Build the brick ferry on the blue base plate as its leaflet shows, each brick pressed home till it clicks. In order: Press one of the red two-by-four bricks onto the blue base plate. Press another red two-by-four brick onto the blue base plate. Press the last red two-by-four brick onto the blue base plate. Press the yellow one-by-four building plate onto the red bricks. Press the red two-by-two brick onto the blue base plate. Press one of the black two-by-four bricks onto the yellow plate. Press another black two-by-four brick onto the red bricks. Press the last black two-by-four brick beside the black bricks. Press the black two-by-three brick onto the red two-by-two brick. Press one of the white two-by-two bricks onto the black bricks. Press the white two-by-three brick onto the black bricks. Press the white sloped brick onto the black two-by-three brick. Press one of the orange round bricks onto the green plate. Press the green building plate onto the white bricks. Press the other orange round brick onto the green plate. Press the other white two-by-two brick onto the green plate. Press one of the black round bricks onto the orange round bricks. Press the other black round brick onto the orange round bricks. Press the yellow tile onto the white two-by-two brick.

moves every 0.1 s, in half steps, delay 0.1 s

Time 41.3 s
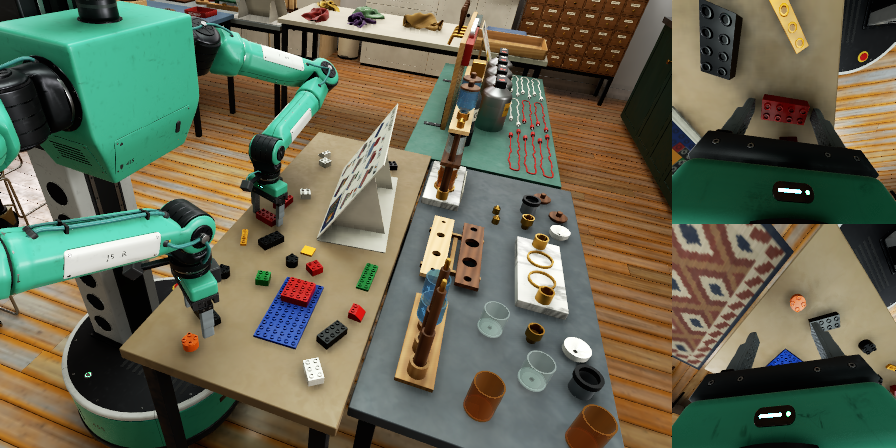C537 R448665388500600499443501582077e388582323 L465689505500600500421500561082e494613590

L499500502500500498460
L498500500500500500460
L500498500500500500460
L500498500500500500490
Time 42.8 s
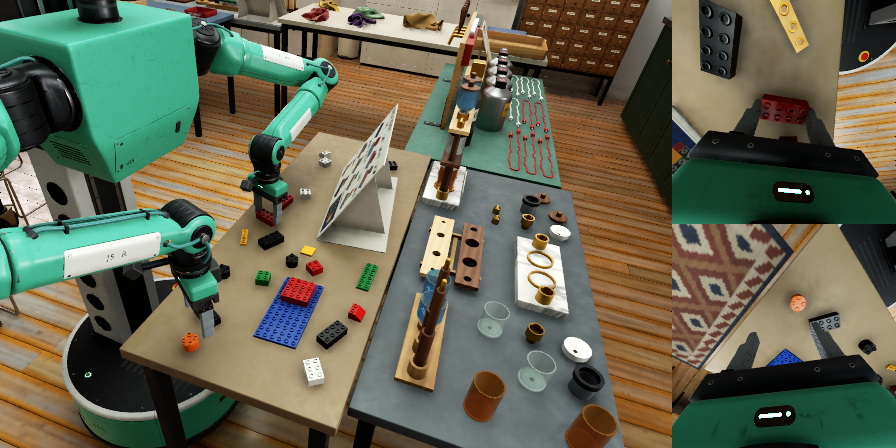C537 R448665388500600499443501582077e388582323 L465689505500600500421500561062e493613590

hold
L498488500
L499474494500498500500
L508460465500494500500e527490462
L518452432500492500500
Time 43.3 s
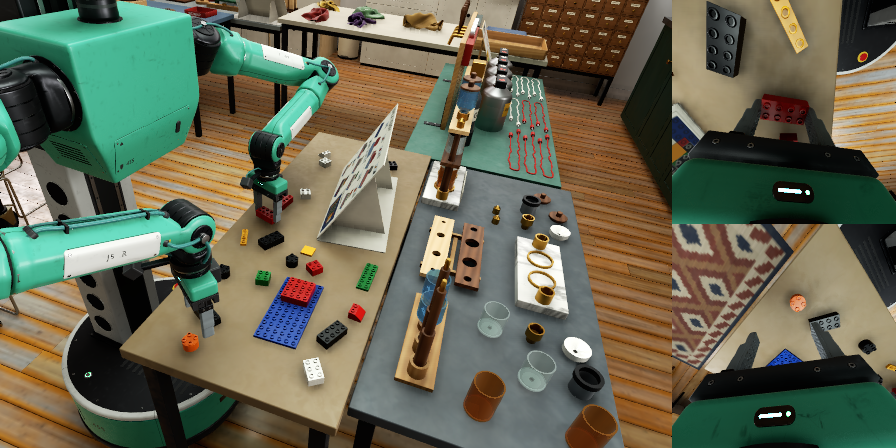C537 R448665388500600499443501582077e388582323 L465685504500600500420500560062e494613590

L526452407502490500500
L526458398502488500500
L525460395500486500500
L527462394498486499500
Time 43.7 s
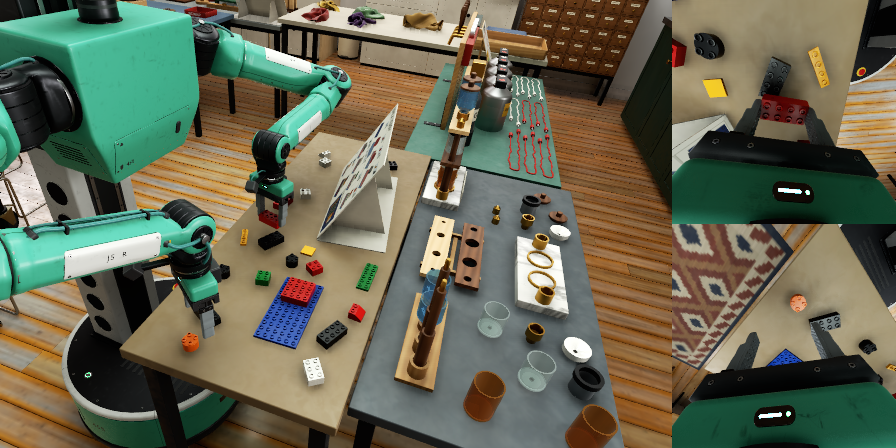C537 R448665387500600499443501582077e388582323 L471676485500600501415500553062e503613573

L527466394498488499500
L528472392500488500500
L528478390500488500500e516492395
L528484392500488498500
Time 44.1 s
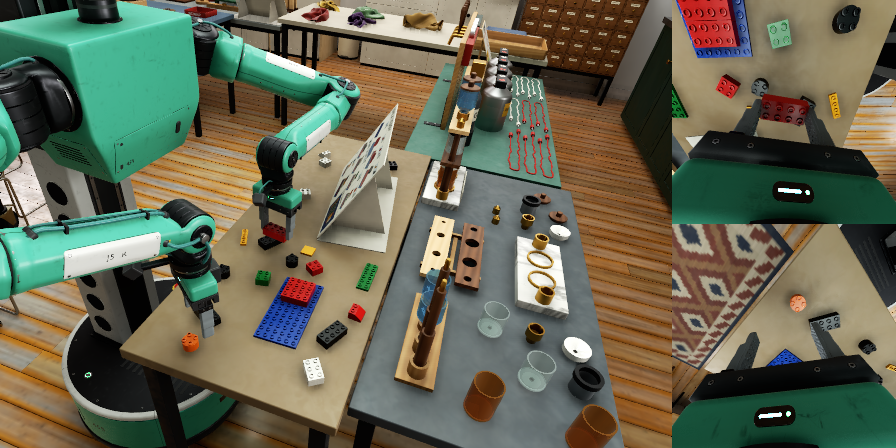C537 R448665387500600499443501582077e388582323 L477670462500600501411499545062e509613551

L528488392498488499500
L528494392498488499500
L530500391498488499500
L529508394498486499500
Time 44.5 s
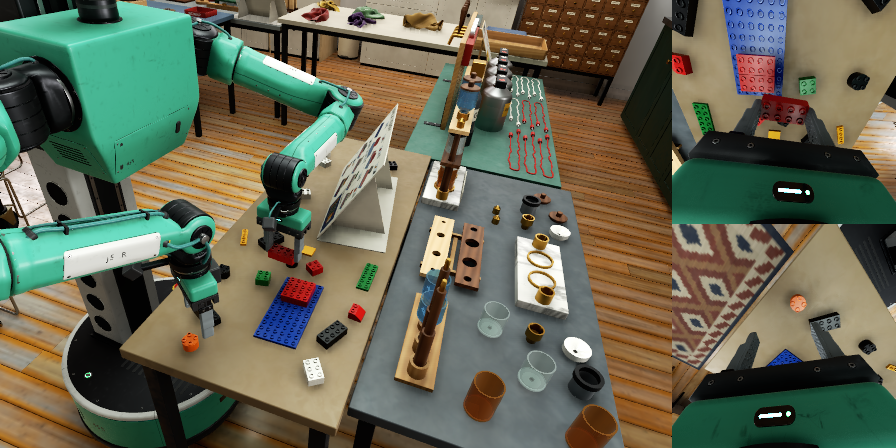C537 R448665387500600499443501582077e388582323 L482668442500600501408500538062e511612529

L525526405498488499500
L521542422498490499500
L513552453498492499500
L506548482498494499500
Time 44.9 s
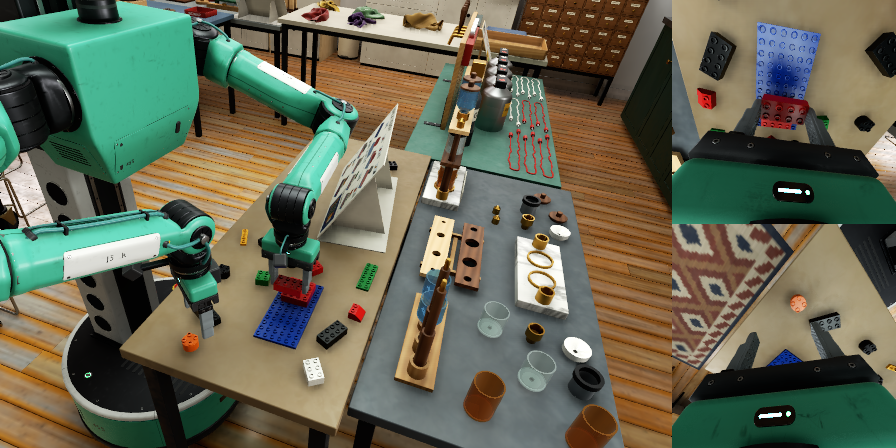C537 R448665387500600499443501582077e388582323 L488675420500600501404499529062e507614512

L502530500
L501510504
hold
L499500502
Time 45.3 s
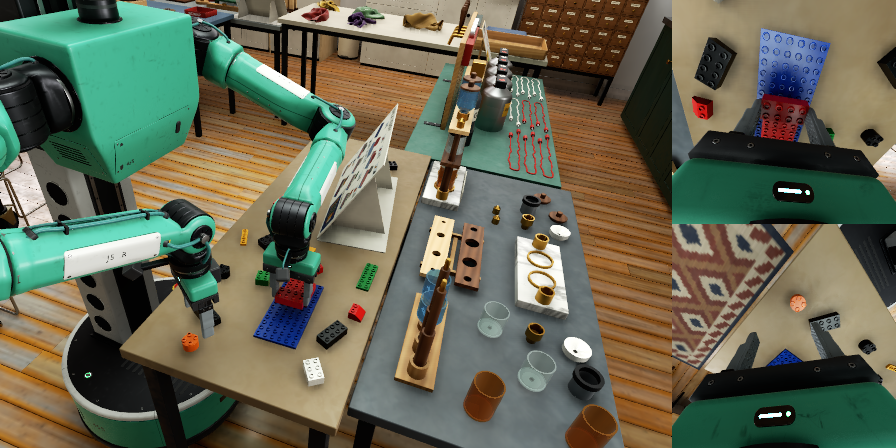C537 R448665387500600499443501582077e388582323 L489680419500600500404500527062e505617510

L499502502
L499512504
L499522504
L500526506
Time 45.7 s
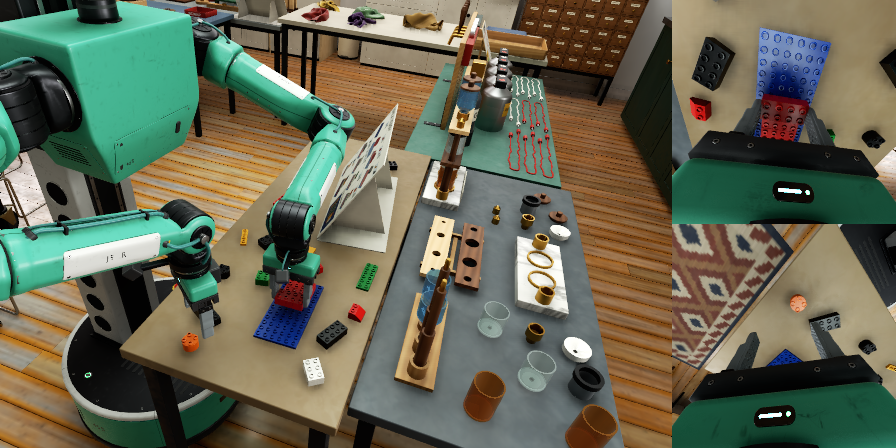C537 R448665387500600499443501582077e388582323 L489682419500600500404500527062e505618510

L500520506
L501512506
L501506504
L499502504
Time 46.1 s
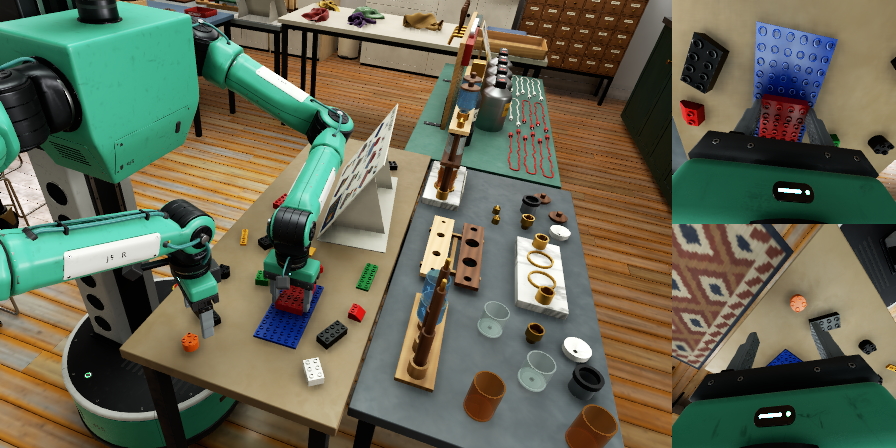C537 R448665387500600499443501582077e388582323 L489686420500600500404500527062e504620510

L499502502
hold
L500500500
L498500500
hold
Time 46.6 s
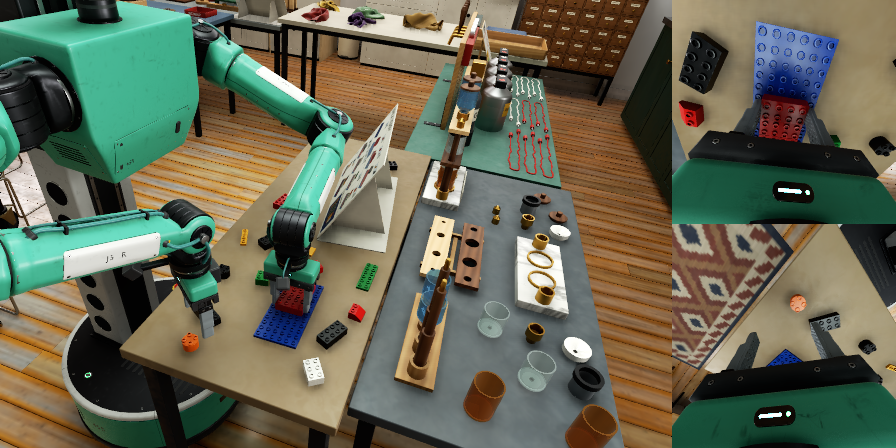C537 R448665387500600499443501582077e388582323 L489687420500600500404500527062e504620510

L499502502
L499504504
L499510504
L499518504
L499524502
L499530502
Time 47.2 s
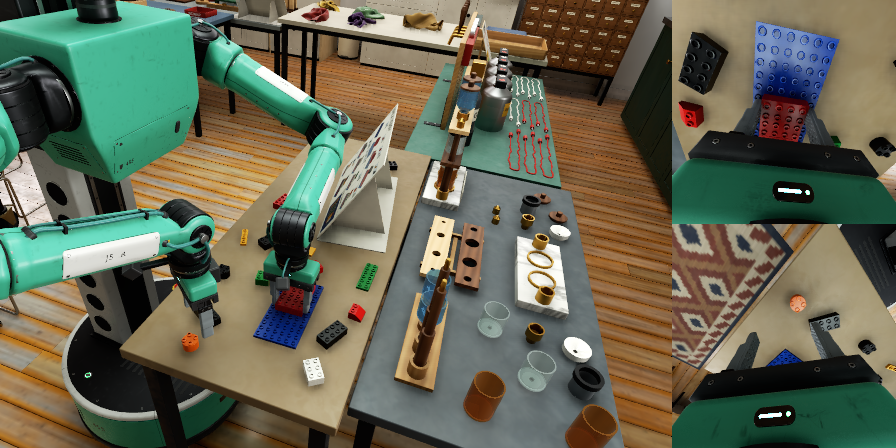C537 R448665387500600499443501582077e388582323 L489687420500600500404501527062e504620510

hold
hold
L499514504
L499504504
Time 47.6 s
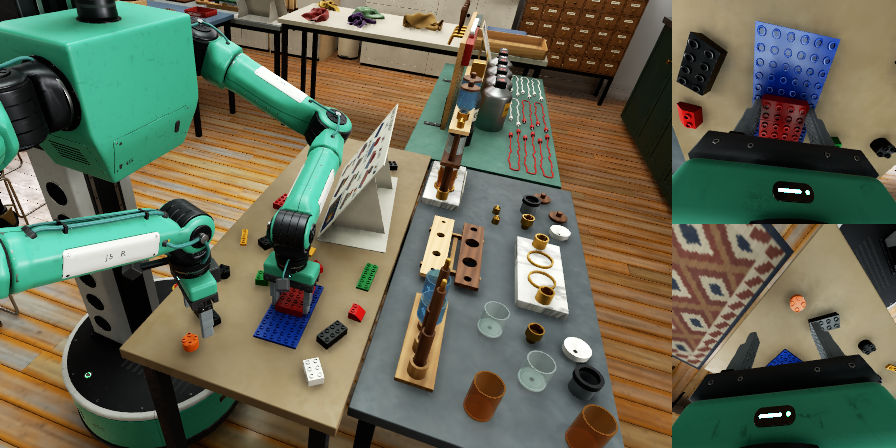C537 R448665388500600499443501582077e389582323 L489688420500600500404500527062e504621510

L499502502
L499500502
hold
hold
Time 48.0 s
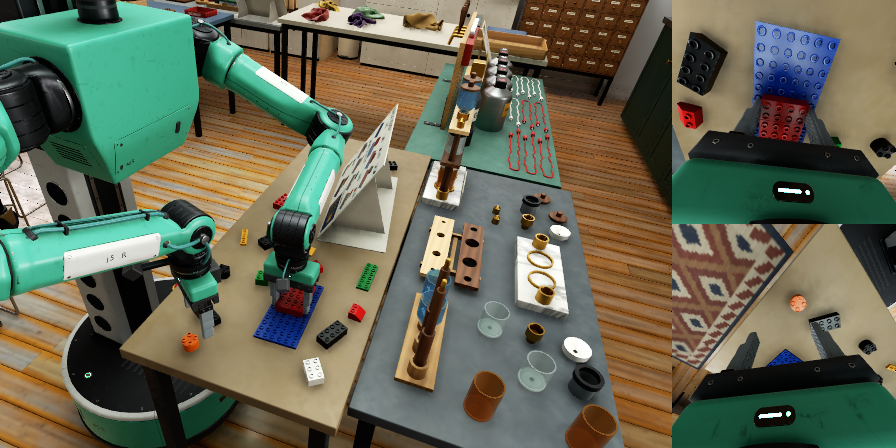C537 R448665387500600499443501582077e388582323 L489688420500600500404500527062e504621510

L499500502500500500515
hold
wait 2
L499496502
L499480502
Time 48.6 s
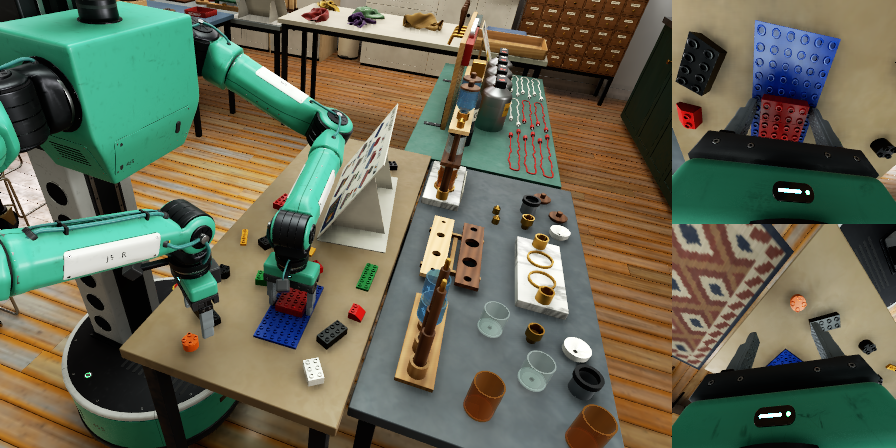C537 R448665387500600499443501582077e388582323 L489688420500600500404500527077e504621510

L499462502500498500500
L500444502500488500500
L500436502500478500500
L499442502500478500500
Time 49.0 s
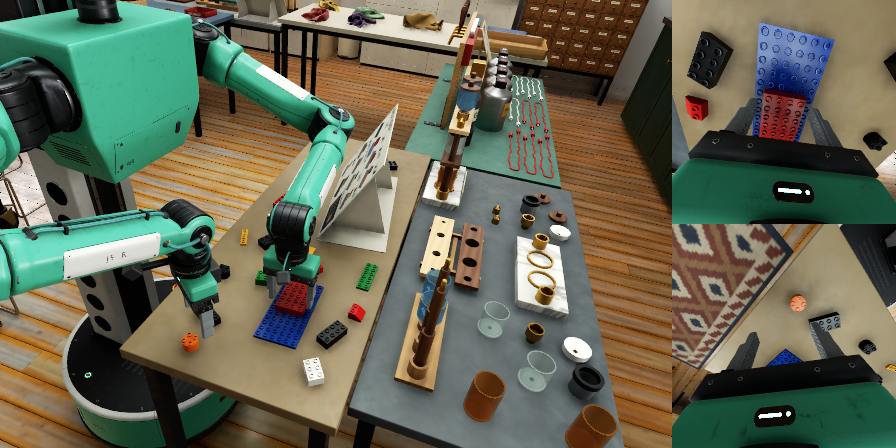C537 R448665387500600499443501582077e388582323 L489681420500600500403500524077e505618511

L499456502500484500500
L499474502500490500500
hold
hold
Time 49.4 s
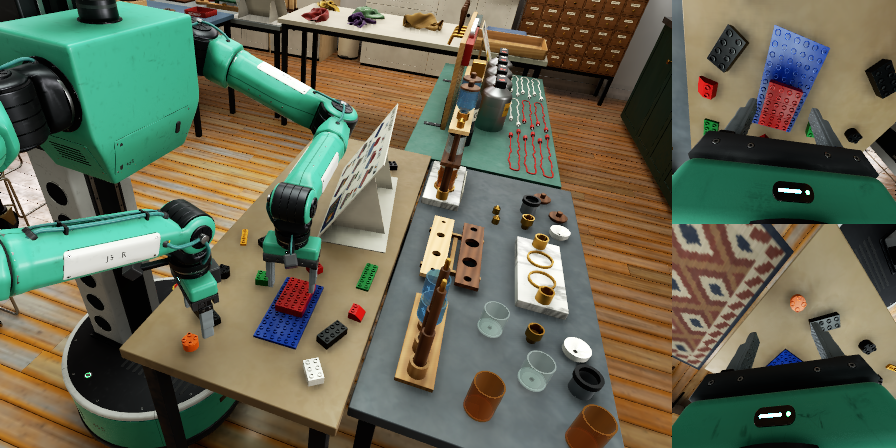C537 R448665387500600499443501582077e388582323 L489672420500600500401500512077e506614511

hold
R499494502 L499494502
R499480502e504484501 L499482502e497486497
R499462502e504466501 L499464502e497466497
R500450502e504454501 L499450502e499452496
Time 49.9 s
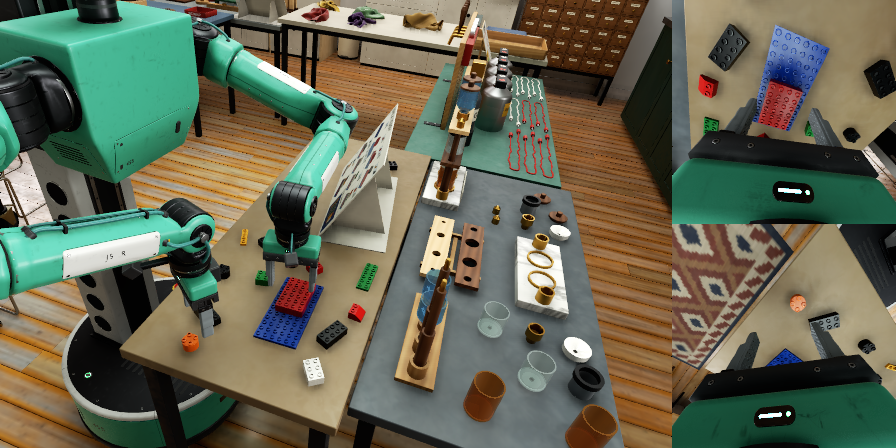C537 R448664387500600499443501582077e388581323 L489670420500600500401500511077e506613511

R499446502e502454501 L499446502e501452496
R499448502e502456500 L499448502e501456498
R499456502e502462501 L500456502e500460498
R500470502e506466500 L500470502e497466497
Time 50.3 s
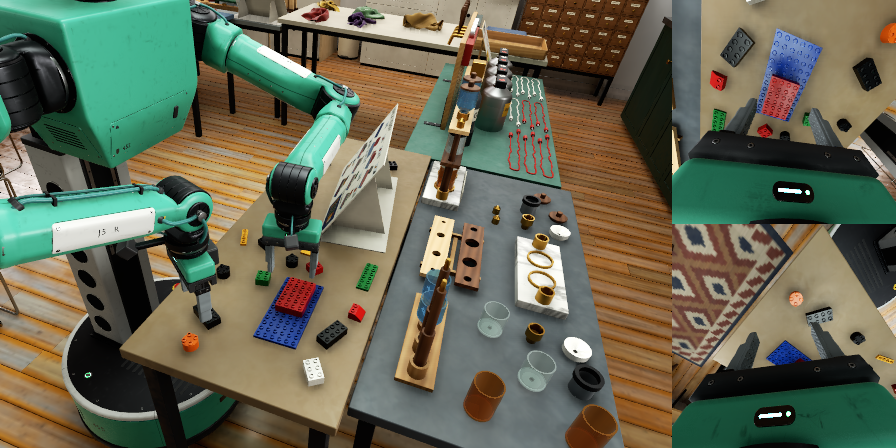C537 R448654387500600499443501582077e388571323 L489661420500600500401500511077e507603511

L499486502
hold
L499500502
R499496502
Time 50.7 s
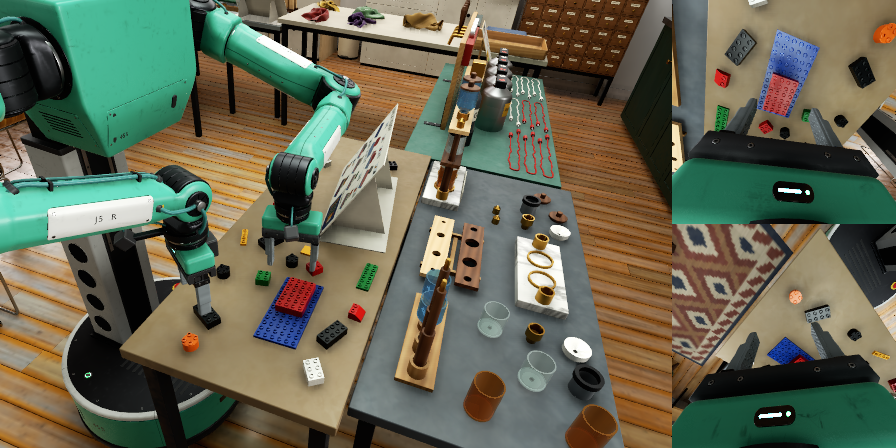C537 R448650387500600499443501582077e389567323 L489656420500600500401500511077e506599511

hold
L497498511500498500505
L495504538500490500500
L491512568500480500500
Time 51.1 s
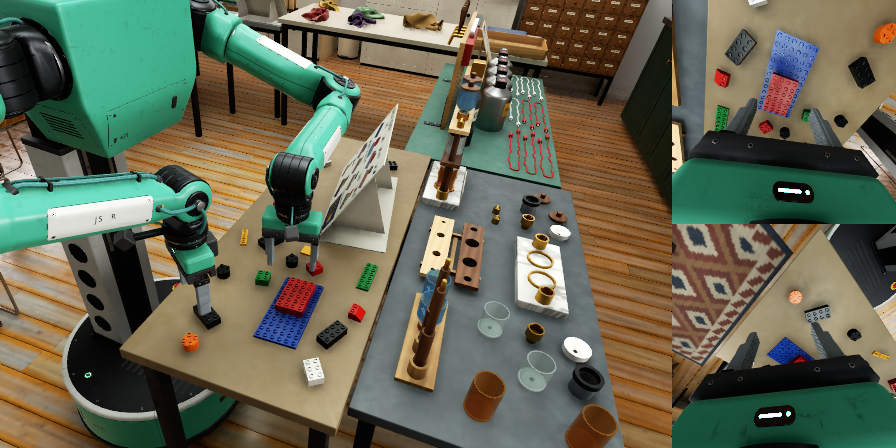C537 R448650387500600499443501582077e388567323 L489656420500600500401500511077e507599511

L488518592500472500500
L485520605500468500500
L484522607500466500500
L484522607500466502500
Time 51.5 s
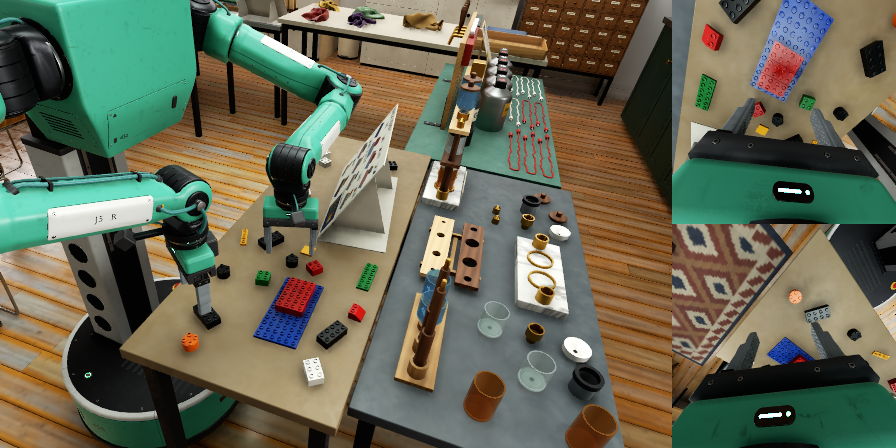C537 R448650388500600499443501582077e388567323 L487660437501600500400501493082e508602527

L484522607500466502500
L486520607500466502500
L485522609502466500500
L484520607502468500500
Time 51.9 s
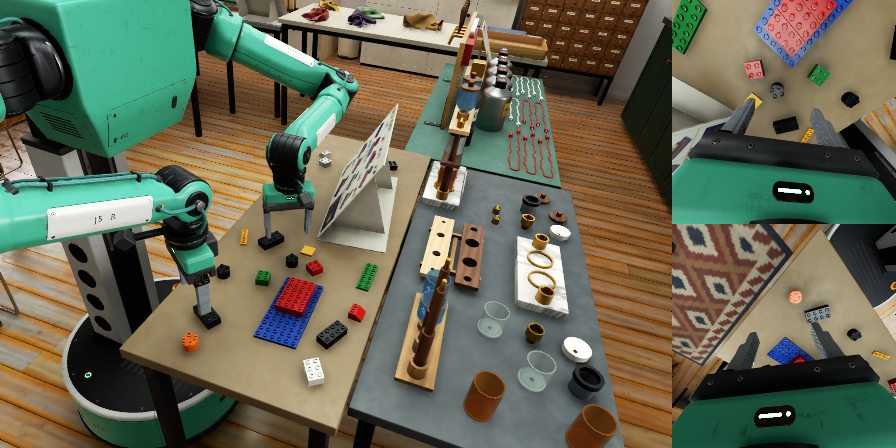C537 R448650387500600499443501582077e388567323 L483664459500600500405500468082e506606549

L484522607500468502500
L486522607500466502500
L486522607500466500500
L484520607500466500500
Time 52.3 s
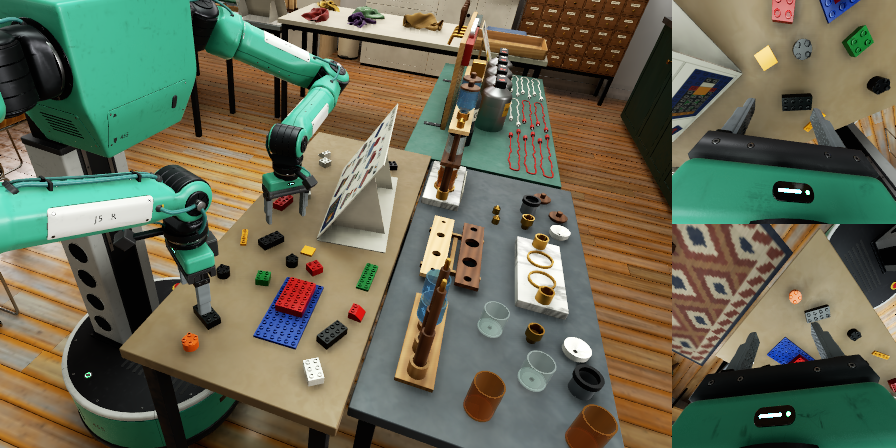C537 R448650387500600499443501582077e388567323 L480669481500600500416500446082e500607571

L484520607500468500500
L484522605502468500500
L484522607502466500500
L485524605500466502500
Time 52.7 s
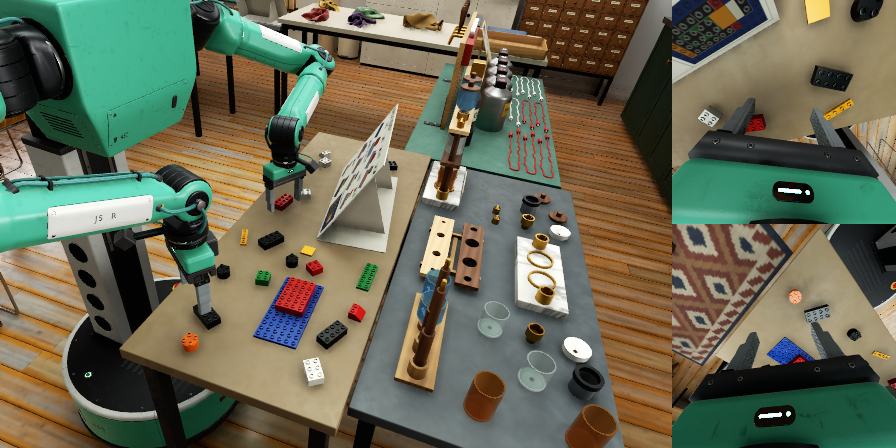C537 R448650388500600499443501582077e388567323 L477674504500600500431500428082e489603594

L486524599500468502500e442450581
L488528583500472500500e452456562
L492532556500480500500e468474537
L493530531500488500500
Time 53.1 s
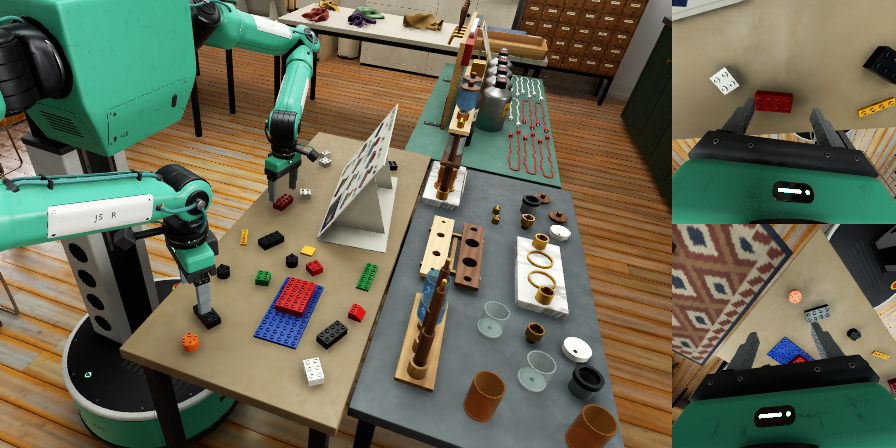C537 R448649388500600499443501582077e388566323 L474679524500600500449500414082e476594611

L497516513
hold
hold
hold
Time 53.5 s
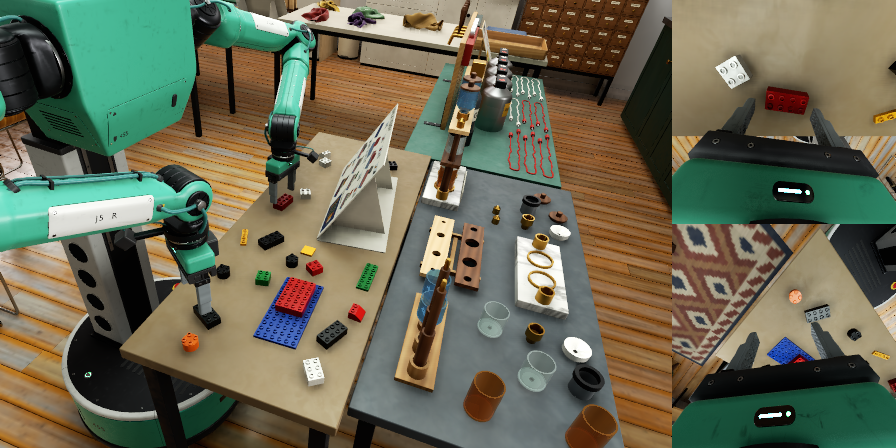C537 R448650388500600499443501582077e389566323 L473683528500600500454500411082e474593613

hold
L503504495500498500500
L504510491500496498500
L502520493
L500524498
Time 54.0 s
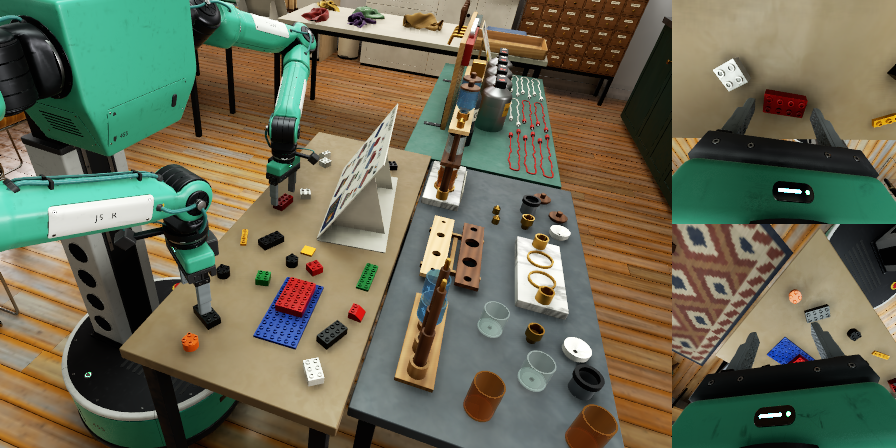C537 R448650388500600499443501582077e389566323 L474685527500600500455500411082e474594612

L498520500
L498512500
L500506500
hold
